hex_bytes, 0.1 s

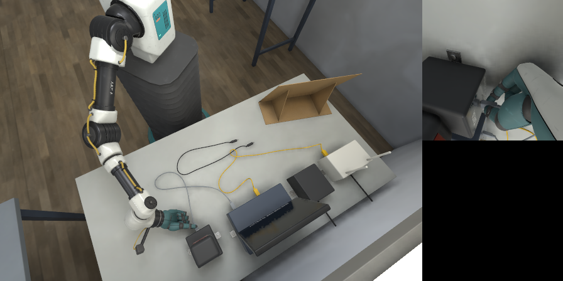R -60 841 -15, 99 5 -11, -5 100 1, 0, tips 14 40 123, 16 57 126, 6 45 63, -10 43 56, -22 42 51. Base. Camera 1682, 1 92 39, 100 -1 0

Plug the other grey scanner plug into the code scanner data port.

800800800800800800FE9800800800800800800800800800800800800800800800800800800
